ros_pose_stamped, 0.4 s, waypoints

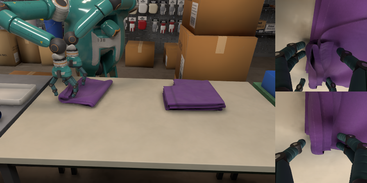R 358 -355 41, 1 0 -100, 58 81 1, 70, tips 0 -44 145, 12 43 147, -12 43 147. L 257 -268 39, 9 -5 -99, 58 81 1, 70, tips 0 44 146, 12 -43 146, -12 -43 146. Base. Camera 1313 -601 533, -72 52 -46, 57 82 3
right_pose: {position: {x: 0.3582, y: -0.3546, z: 0.0411}, orientation: {x: 0.307, y: 0.952, z: 0.003, w: 0.002}}
right_gripper: {position: 0.0705}
right_thumb: {thumb_x: 0.0000, thumb_y: -0.0444, thumb_z: 0.1454}
right_index: {index_x: 0.0115, index_y: 0.0434, index_z: 0.1469}
right_middle: {middle_x: -0.0115, middle_y: 0.0429, middle_z: 0.1466}
left_pose: {position: {x: 0.2570, y: -0.2676, z: 0.0391}, orientation: {x: 0.306, y: 0.951, z: -0.012, w: 0.051}}
left_gripper: {position: 0.0703}
left_thumb: {thumb_x: 0.0000, thumb_y: 0.0445, thumb_z: 0.1456}
left_index: {index_x: 0.0115, index_y: -0.0430, index_z: 0.1465}
left_middle: {middle_x: -0.0115, middle_y: -0.0428, middle_z: 0.1462}
base: {forward: 0.0000, left: 0.0000, turn_left: 0.000}

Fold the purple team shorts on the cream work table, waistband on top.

right_pose: {position: {x: 0.3589, y: -0.3539, z: 0.0421}, orientation: {x: 0.303, y: 0.953, z: 0.002, w: 0.002}}
right_gripper: {position: 0.0699}
right_thumb: {thumb_x: 0.0000, thumb_y: -0.0446, thumb_z: 0.1454}
right_index: {index_x: 0.0115, index_y: 0.0432, index_z: 0.1470}
right_middle: {middle_x: -0.0115, middle_y: 0.0425, middle_z: 0.1465}
left_pose: {position: {x: 0.2584, y: -0.2663, z: 0.0411}, orientation: {x: 0.305, y: 0.951, z: -0.014, w: 0.045}}
left_gripper: {position: 0.0700}
left_thumb: {thumb_x: 0.0000, thumb_y: 0.0444, thumb_z: 0.1456}
left_index: {index_x: 0.0115, index_y: -0.0430, index_z: 0.1461}
left_middle: {middle_x: -0.0115, middle_y: -0.0424, middle_z: 0.1462}
